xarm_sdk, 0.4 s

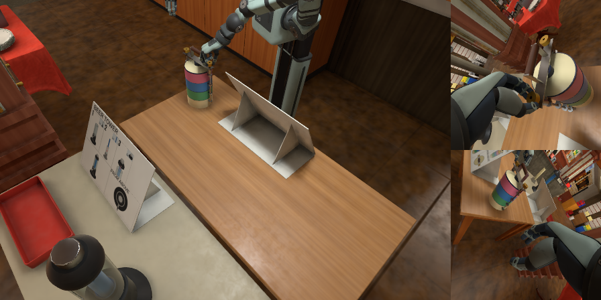R 463 -301 282, 0 1 -100, 57 82 1, 41, tips 13 13 105, 20 66 105, 5 66 105, -8 34 55. L 480 140 259, 2 1 -100, -93 37 -1, 16, tips 13 -23 105, 20 -53 105, 5 -50 105, -9 -36 46. Base. Camera 929 1106 979, -31 -55 -77, -89 46 2
right.set_servo_cartesian([463.3, -301.2, 281.7, 179.5, -0.3, 145.4])
right.set_gripper_position(429)
right.move_thumb(12.6, 12.6, 104.5)
right.move_index(20.2, 65.9, 105.5)
right.move_middle(5.0, 65.9, 105.0)
right.move_ring(-8.4, 34.0, 55.0)
left.set_servo_cartesian([479.6, 139.7, 258.7, -179.2, 0.8, -111.9])
left.set_gripper_position(165)
left.move_thumb(13.3, -23.4, 104.6)
left.move_index(20.3, -52.8, 105.4)
left.move_middle(5.3, -50.4, 105.1)
left.move_ring(-8.6, -36.2, 46.4)
base.move(0.0, 0.0, 0.0)

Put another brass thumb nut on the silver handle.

right.set_servo_cartesian([463.4, -301.2, 281.6, 179.5, -0.3, 145.4])
right.move_thumb(13.0, 12.0, 104.6)
right.move_index(20.2, 66.0, 105.5)
right.move_middle(4.9, 66.0, 105.0)
right.move_ring(-8.4, 34.0, 55.1)
left.set_servo_cartesian([479.1, 139.5, 256.5, -179.2, 0.8, -111.9])
left.set_gripper_position(8)
left.move_thumb(14.0, -37.3, 100.7)
left.move_index(18.6, -45.0, 102.5)
left.move_middle(5.1, -45.0, 102.9)
left.move_ring(-8.5, -36.2, 46.3)
base.move(-0.1, -0.1, 0.0)
